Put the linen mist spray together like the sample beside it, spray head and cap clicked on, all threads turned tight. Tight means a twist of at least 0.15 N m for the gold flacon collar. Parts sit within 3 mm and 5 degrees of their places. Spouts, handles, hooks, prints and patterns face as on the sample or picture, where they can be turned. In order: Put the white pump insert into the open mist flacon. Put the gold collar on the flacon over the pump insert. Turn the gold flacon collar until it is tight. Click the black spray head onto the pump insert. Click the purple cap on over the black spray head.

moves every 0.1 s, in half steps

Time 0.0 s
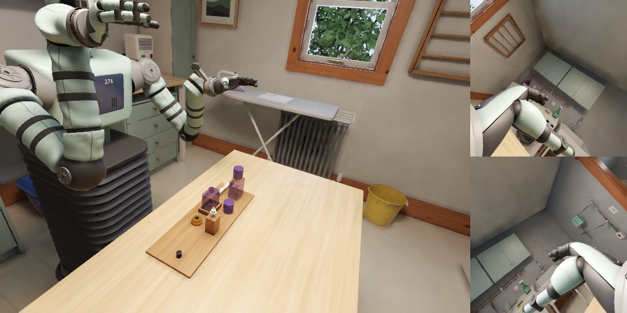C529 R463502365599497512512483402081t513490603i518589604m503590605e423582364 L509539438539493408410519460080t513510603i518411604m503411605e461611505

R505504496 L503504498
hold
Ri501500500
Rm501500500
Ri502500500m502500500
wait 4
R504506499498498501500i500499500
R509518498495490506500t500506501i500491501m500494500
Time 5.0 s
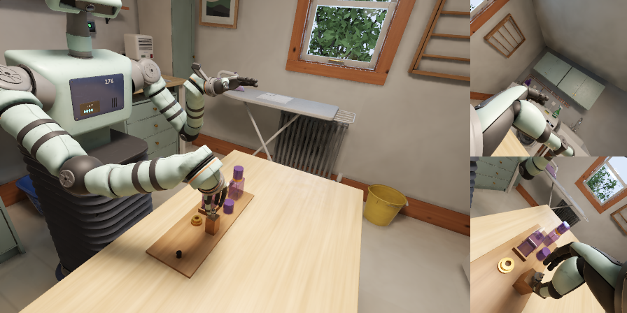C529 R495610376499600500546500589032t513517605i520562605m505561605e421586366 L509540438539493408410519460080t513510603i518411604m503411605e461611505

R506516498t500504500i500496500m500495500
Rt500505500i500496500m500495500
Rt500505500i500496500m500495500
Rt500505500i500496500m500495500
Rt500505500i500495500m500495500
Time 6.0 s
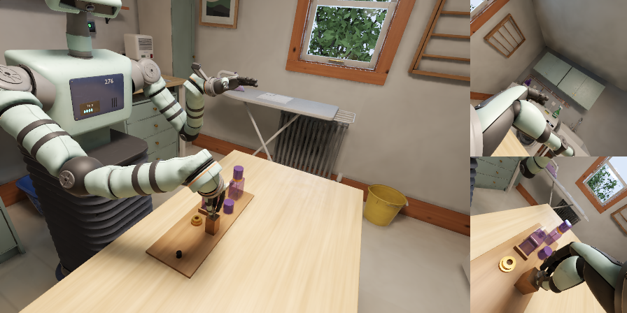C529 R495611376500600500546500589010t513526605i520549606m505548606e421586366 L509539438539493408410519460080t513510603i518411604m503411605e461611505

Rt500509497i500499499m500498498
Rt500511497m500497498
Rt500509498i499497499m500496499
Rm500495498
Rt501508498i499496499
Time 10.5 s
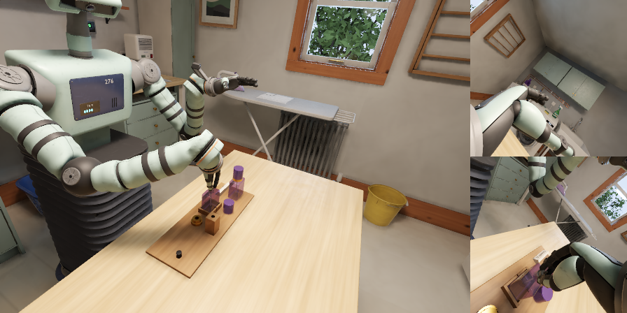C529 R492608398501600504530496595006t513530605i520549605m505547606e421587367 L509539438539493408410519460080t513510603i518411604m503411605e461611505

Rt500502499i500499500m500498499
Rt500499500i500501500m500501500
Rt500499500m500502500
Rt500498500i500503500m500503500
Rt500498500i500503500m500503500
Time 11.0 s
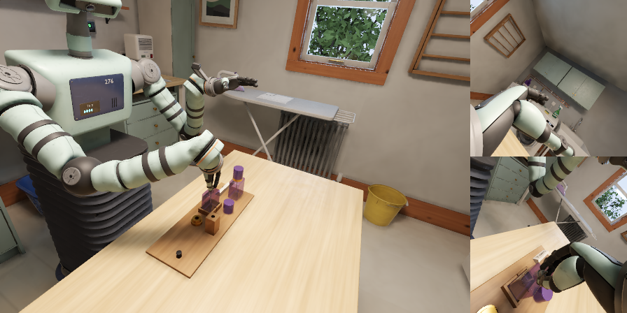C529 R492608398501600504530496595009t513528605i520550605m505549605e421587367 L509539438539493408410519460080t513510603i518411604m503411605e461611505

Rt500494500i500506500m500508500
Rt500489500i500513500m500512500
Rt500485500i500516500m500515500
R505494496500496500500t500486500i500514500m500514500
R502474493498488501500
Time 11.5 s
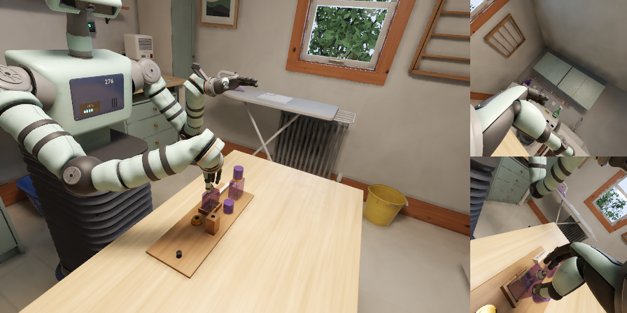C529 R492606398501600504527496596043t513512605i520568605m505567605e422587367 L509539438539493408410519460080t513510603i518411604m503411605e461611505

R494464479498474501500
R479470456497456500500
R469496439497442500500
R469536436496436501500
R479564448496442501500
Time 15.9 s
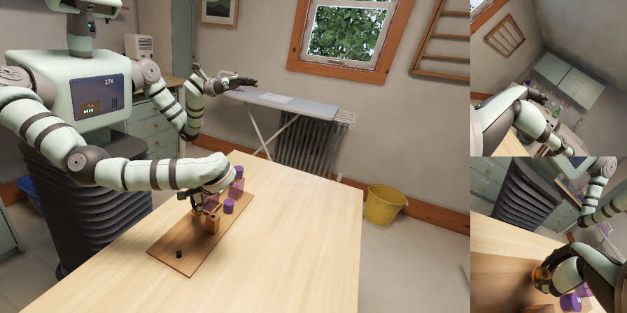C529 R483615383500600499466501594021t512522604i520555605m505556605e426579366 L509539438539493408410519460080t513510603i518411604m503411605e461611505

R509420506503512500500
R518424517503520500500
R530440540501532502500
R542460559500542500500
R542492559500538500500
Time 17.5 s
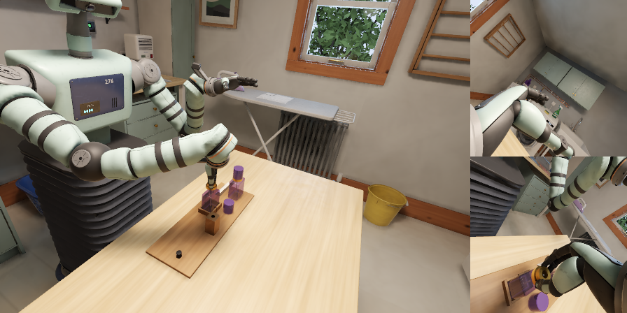C529 R492605398500600501499499600021t512522604i520555605m505556605e427578368 L509539438539493408410519460080t513510603i518411604m503411605e461611505

R508516497502468499500
R509514496500466500500
R512512496500470500500
R510510497500478500500t502516495m500489495
R510510497500488500500
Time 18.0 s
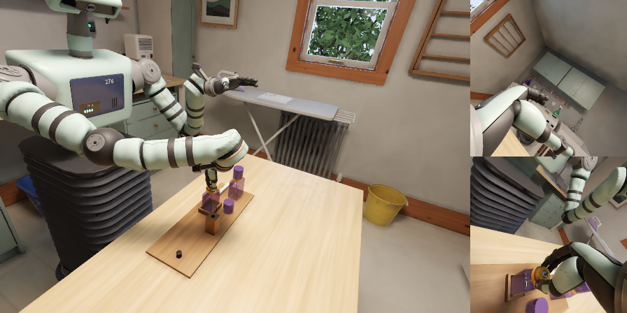C529 R492608399500600501473499596021t512522604i520555605m506556605e432571374 L509540438539493408410519460080t513510603i518411604m503411605e461611505

hold
R509506496
hold
hold
R508506497500520500500
R506506498500542500500
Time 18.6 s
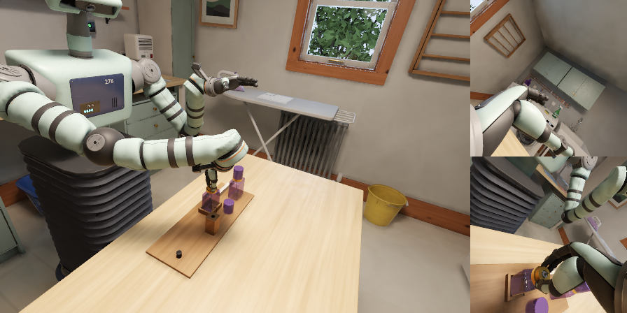C529 R492608398500600501478499597021t513522604i520554605m506556605e431573373 L509539438539493408410519460080t513510603i518411604m503411605e461611505

R503506498500564500500
R503508498500584500500
R503508498500592500500e431576459
R503508498500592500500e437568473
R503508498500594500500e444556479
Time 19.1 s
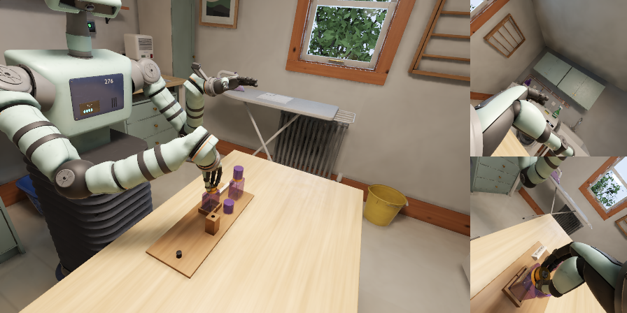C529 R492608399501600500550500586021t512522604i520554605m506556605e418589364 L509539438539493408410519460080t513510603i518411604m503411605e461611505

R504508499500594500500e453546488 L503504498
R503508500500592500500e463538498
R503508500500594500500e477532510
R504508499500594500500e488528524
R504508499499592498500t504516496i499495499e499522536
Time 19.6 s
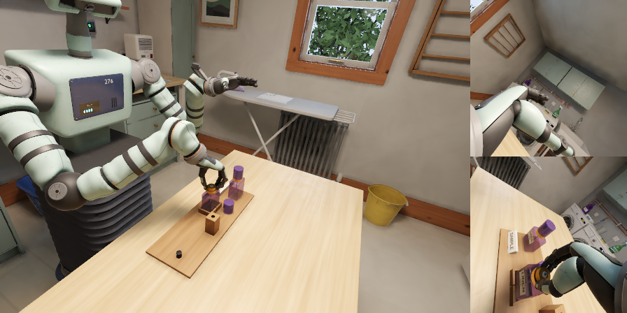C529 R492608399500600499599500516021t511522604i520554605m506556605e412598365 L509539438539493408410519460080t513510603i518411604m503411605e461611505

R504508499500594500500e512506529
R504508499500594500500e526484518
R506508501500594500500e536470518
R506508501500590500500e540470530
R506510501498572501500e532480536
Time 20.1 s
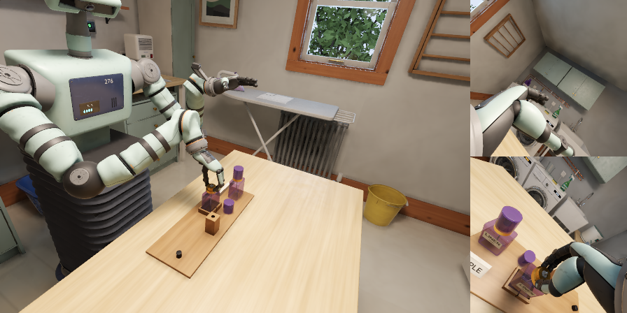C529 R492608399500600499575499434021t513522605i520554605m506556605e420592371 L509539438539493408410519460080t513510603i518411604m503411605e461611505

R507510500498552501500e521490534
R507510500500528500500e508500524
R507510500500510500500e498508514
R506510498
hold
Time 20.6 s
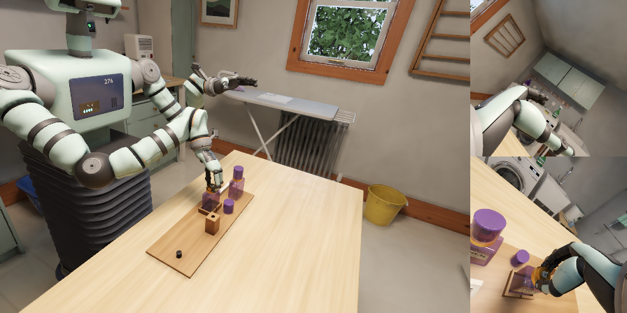C529 R492608399500600498557498418021t512522604i520554605m506556605e424588375 L509539438539493408410519460080t513510603i518411604m503411605e461611505

Rt503513497i499496499m499491497
R506508498t501504499i500499500m500497499
Rt500499500i500501500m500501500
R506506498t500499500i500501500m500502500
R506504498500496500500t500498500i500502500m500503500
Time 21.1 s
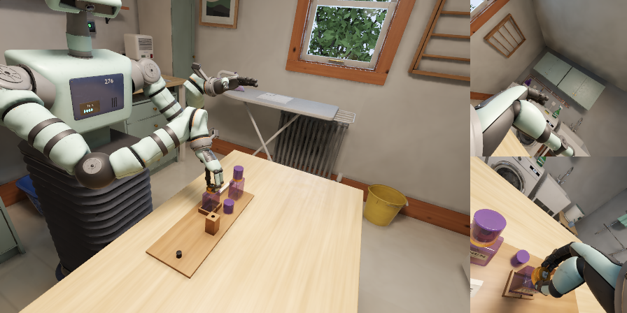C529 R492608399500600498557499418024t512520605i520555605m506557605e424588375 L509540438539493408410519460080t513510603i518411604m503411605e461611505

R504504499500478500500t500498500i500503500m500503500e493496470
R503504498501454502500t500496500i500504500m500503500
R503504498502426503500t500497500i500504500
R502504499504402502500t501499500
R500504497503392500500i500502500
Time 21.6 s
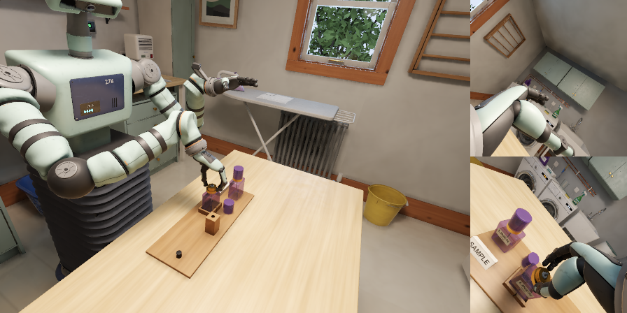C529 R492608399500600499595500468031t512517605i520560605m506561605e419584360 L509539438539493408410519460080t513510603i518411604m503411605e462611505

R502504499503392500500
R504504499501392502500
R503504498501390502500
R503502498503392500500
R503502498504392502500
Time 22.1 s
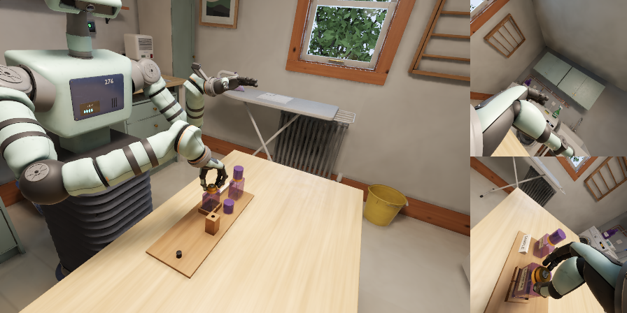C529 R492608399500600498576501565031t513517605i520561605m506561605e414581350 L509539438539493408410519460080t513510603i518411604m503411605e462611505

R506502498502392503500e530482523
R504504499501392502500
R504502499502392499500
R506502498502396499500
R510502497500416500500
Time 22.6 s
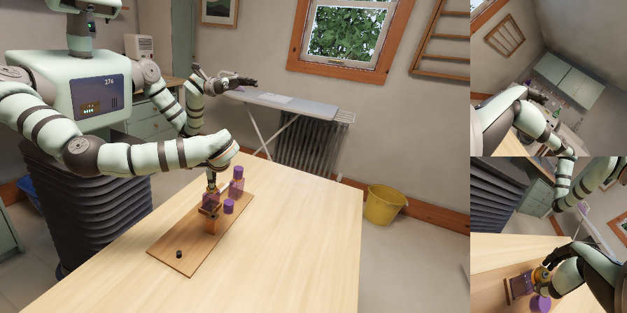C529 R492608399500600500487500599031t513517605i520561605m506561605e428572364 L509539438539493408410519460080t513510603i518411604m503411605e462611505

R510502497498440501500
R510504497498468501500
hold
hold
R509504496
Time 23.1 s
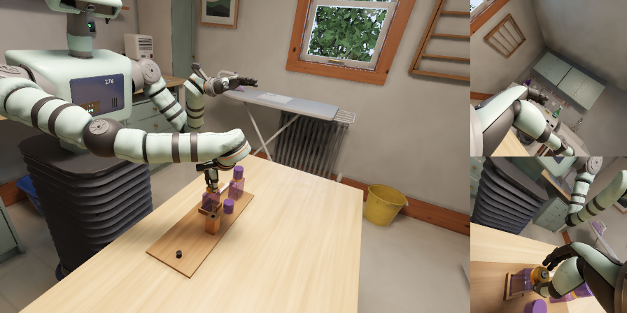C529 R492608399500600500467500594031t513517605i520561605m506561605e434565374 L509539438539493408410519460080t513510603i518411604m503411605e461611505

Rt500503500i500497500m500498500
R510506497500494500500t500506500i500495500m500495500
R510506497500490500500
R510506497t500502500i500495500m500495500
R510506497500498500500t500499500i500495500m500498500
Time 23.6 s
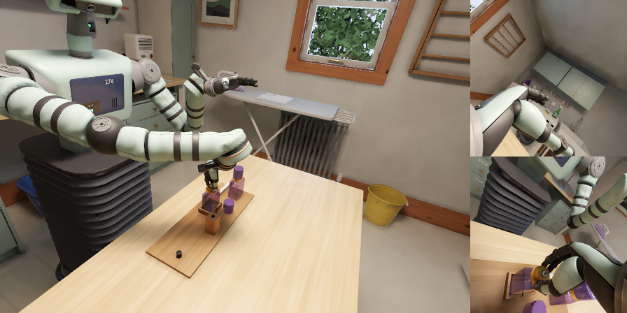C529 R492608399500600500463500593024t513520605i520556605m506556605e435564375 L509539438539493408410519460080t513510603i518411604m503411605e461611505

Ri500495500m500501500
Rt501509498i499498499m500498499
Rt502517496i499496498m499494498
R511506494500502500500t502523493i498493497m499491497
R511506494500520500500t502520494i499492498
R508506497500542500500m500490496
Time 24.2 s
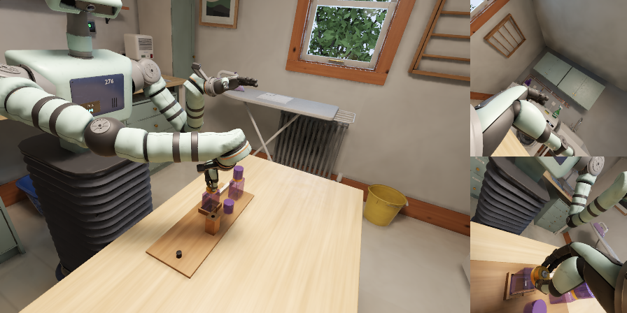C529 R492608399500600500468500595021t513522604i520555605m505557605e434566373 L509539438539493408410519460080t513510603i518411604m503411605e461611505

R505508496498566501500i499491497
R505508496500586500500
R505510496500596500500
R505510496500596500500
R505510496502596499500
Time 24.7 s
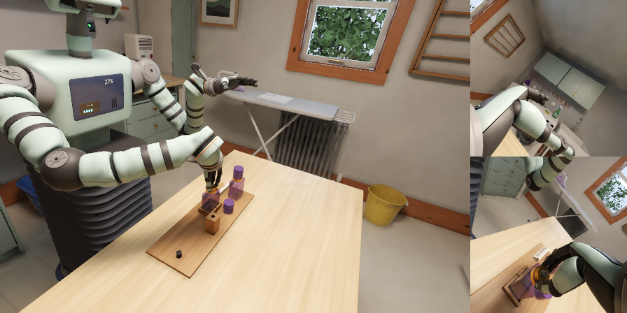C529 R492608399499600499536502593021t512522604i520555605m506557605e420577354 L509539438539493408410519460080t513510603i518411604m503411605e461611505

R503510498502598499500e450522457
R503510498500596500500e465514474
R503510498500596500500e482508486
R503510498500596500500e497506500
R504510499500596500500e511506514
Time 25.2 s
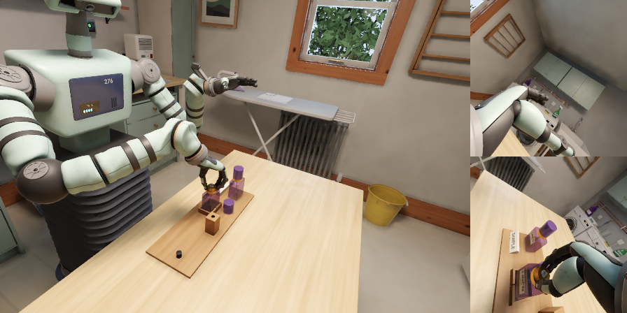C529 R492608398499600500598501520021t512522604i520554605m506556605e414580350 L509539438539493408410519460080t513510603i518411604m503411605e461611505

R503508498500598500500e522506529
R503508498500598500500
R506510498498596501500
R506510498497594500500
R504510499499576498500
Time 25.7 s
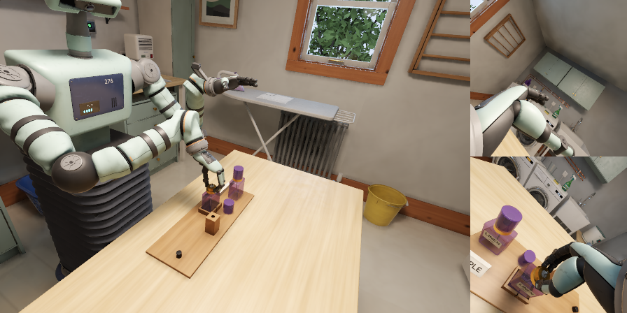C529 R492608398500600500576500435021t512522604i520554604m506556605e423582363 L509539438539493408410519460080t513510603i518411604m503411605e461611505

R506510498500554500500
R508510497498530501500
hold
R506510498
hold
Rt504515496i499495499m499492497
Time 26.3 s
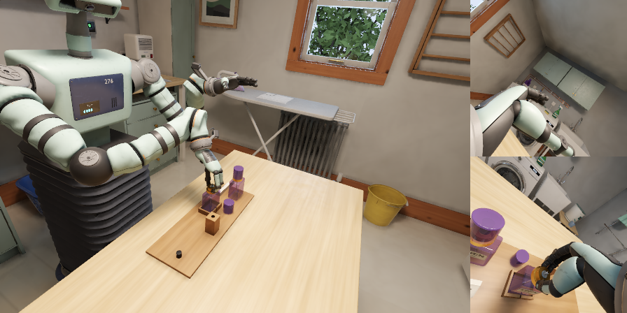C529 R492608398500600499557499418021t511522604i520554604m506556605e426582370 L509539438539493408410519460080t513510603i518411604m503411605e461611505

R506508498t501505499i500498500m500497499
Rt500499500i500501500m500501500
R506506498t500499500i500501500
R506504498503498500500t500498500i500502500m500503500
R504504499503478500500t500498500i500502500m500503500
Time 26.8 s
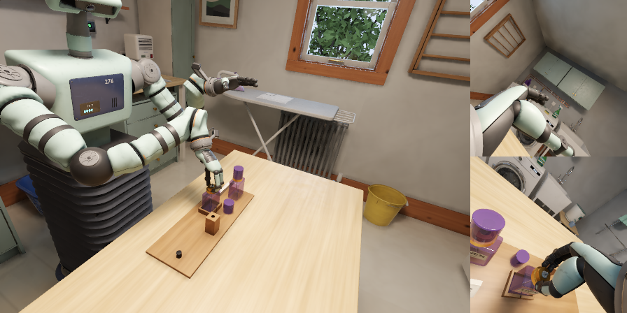C529 R493608398500600499558500418025t511520604i520556605m505558605e425582369 L509540438539493408410519460080t513510603i518411604m503411605e461611505

R503504498500452500500t500497500i500503500m500503500
R502504496501426502500i500501500
R503504498501404502500
R502504499503392500500
R502504499503390500500
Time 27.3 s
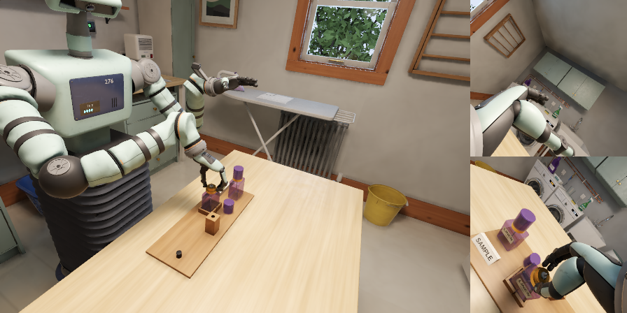C529 R492608398499600499598501478030t511517604i520558605m506561605e417581355 L509539438539493408410519460080t513510603i518411604m503411605e461611505

R504502499503392500500t501500500i500502500
R504504499503392500500
R504504499503392500500i500502500
R504502499501392502500t501500500
R504502499501392502500i500501500
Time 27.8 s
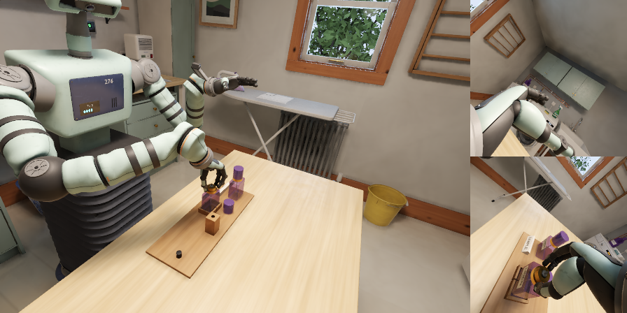C529 R492608399499600499569502572031t512517604i520560605m506561605e416578350 L509539438539493408410519460080t513510603i518411604m503411605e461611505

R504502499503392500500
R504502499503394500500
R506502498500396500500
R509502498500416500500
R512502499500440500500
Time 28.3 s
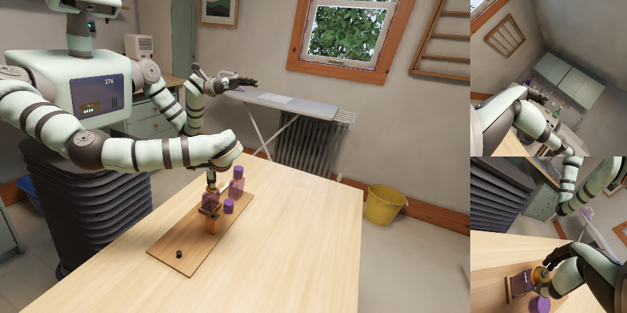C529 R492608399500600500481500598031t512517604i520561605m506561605e431568368 L509539438539493408410519460080t513510603i518411604m503411605e461611505

R510504497499468498500
hold
hold
R509504496498500501500
hold
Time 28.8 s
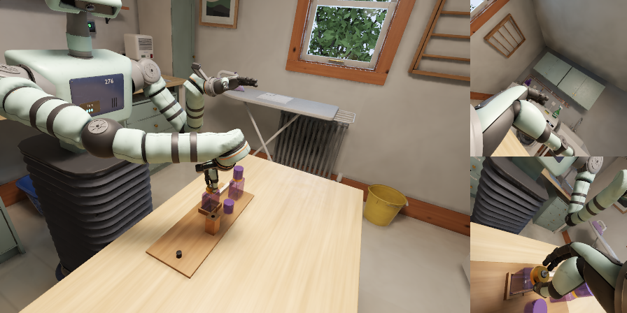C529 R492608399500600500467500594031t512517604i520561605m506561605e434565373 L509539438539493408410519460080t513510603i518411604m503411605e461611505

R510504497500498500500t500505500i500496500m500495500
R510506497500492500500
R510506497500490500500t500505500m500495500
Rt500499500i500496500m500495500
Ri500496500m500495500
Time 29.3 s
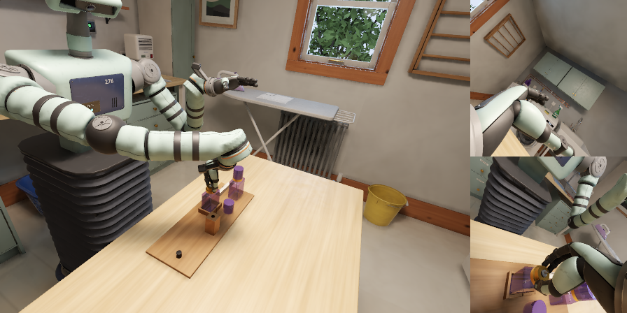C529 R492608399500600500462500593024t513521605i520557605m505556605e435564375 L509539438539493408410519460080t513510603i518411604m503411605e461611505

Ri500496500m500501500
Rt500501500i499500500m500499500
R511506494t501509498i499498499m500496498
R511506494500510500500t501515497i499495499m500493498
R509506496500530500500t501513497
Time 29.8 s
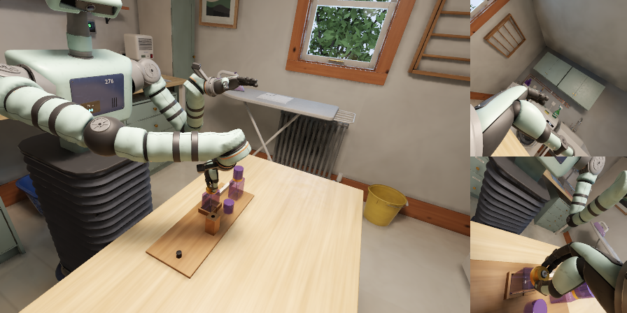C529 R492608399500600499468501595022t513521604i520555605m506555606e434564374 L509539438539493408410519460080t513510603i518411604m503411605e461611505

R506506498500554500500t501513497i500495499m499492497
R505508496500578500500t501515496i499494498m499491496
R504508495501592502500t502517496i499493498m499490496
R503508498502596499500t502519495i499493498m499489496e430544425
R503508498502596499500e436534438
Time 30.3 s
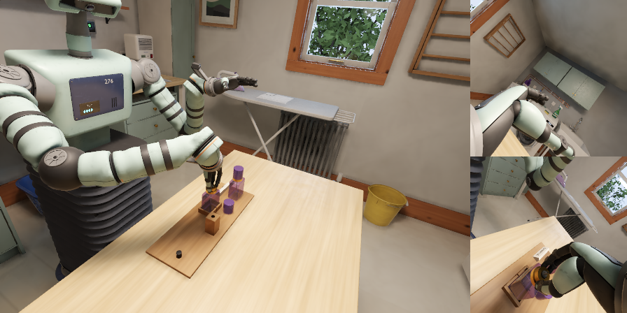C529 R492609399500600499544501590021t512521604i520554605m505554606e421575355 L509539438539493408410519460080t513510603i518411604m503411605e461611505

R503508498502596499500e447520450
R503508498500596500500e461510462
R504508499500596500500e476504475
R504508499500596500500e491504492
R505508496500596500500
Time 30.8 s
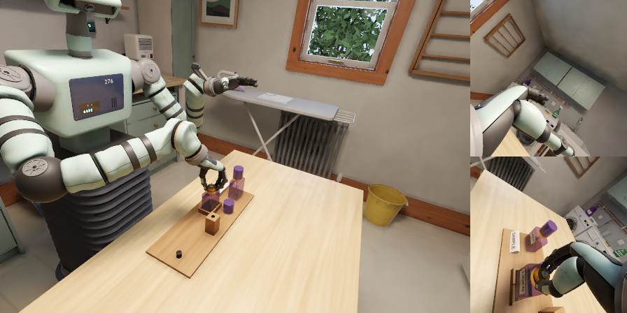C529 R492609398499600500598501520021t511521604i520553605m504555606e414578349 L509539438539493408410519460080t513510603i518411604m503411605e461611505

R503508498500598500500
R504508499499598498500
R504508499499596498500
R503508498500596500500
R506508498498586501500
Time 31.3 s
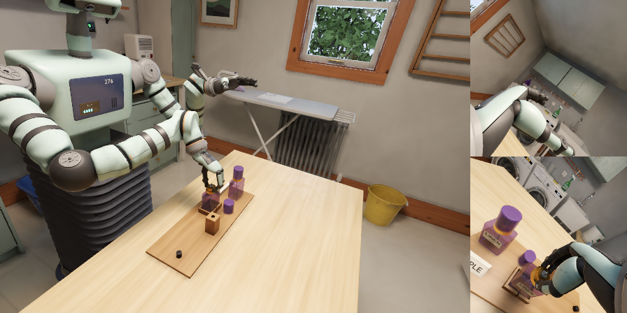C529 R492609398500600500576500435020t511521604i520554605m504554606e422579360 L509539438539493408410519460080t513510603i518411604m503411605e461611505

R506508498498566501500
R506508498498542501500
R506510498498518501500t504518495m501489495
R506510498500504500500
hold
